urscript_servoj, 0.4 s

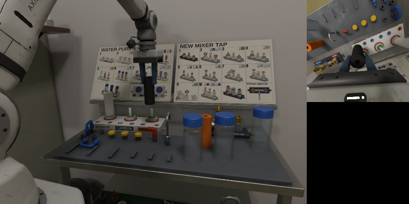R joints 5 32 84 0 64 9, 653 -50 221, 0 0 -100, 24 97 0, 41. Torso joints 508. Camera -92 -338 343, 91 33 -25, 33 -94 -4
servoj([0.0843, 0.5667, 1.4653, -0.0007, 1.1099, 0.1606])
rq_move(159)
set_torso([0.508])

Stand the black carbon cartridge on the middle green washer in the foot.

servoj([-0.0642, 0.6905, 1.2768, 0.0071, 1.1696, 0.0645])
rq_move(176)
